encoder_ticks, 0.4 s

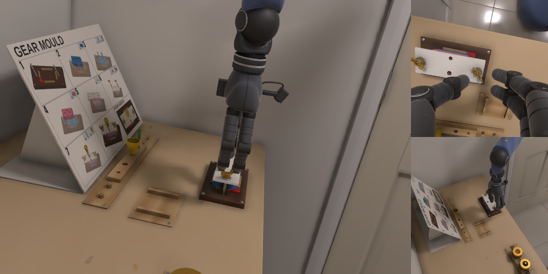R joints 104 46 -116 108 -72 3 31, 725 -293 923, 0 0 -100, -51 86 0, 36, tips 0 -28 176, 15 30 178, -15 30 178. Torso joints 729. Base. Camera 438 355 1243, 44 -81 -38, -84 -52 16
3228,2571,726,3282,1232,2087,2395,36,0,-28,176,15,30,178,-15,30,178,729,0,0,2048

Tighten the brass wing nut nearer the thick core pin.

3273,2593,672,3269,1255,2114,1920,39,0,-31,176,15,30,178,-15,30,179,729,0,0,2048
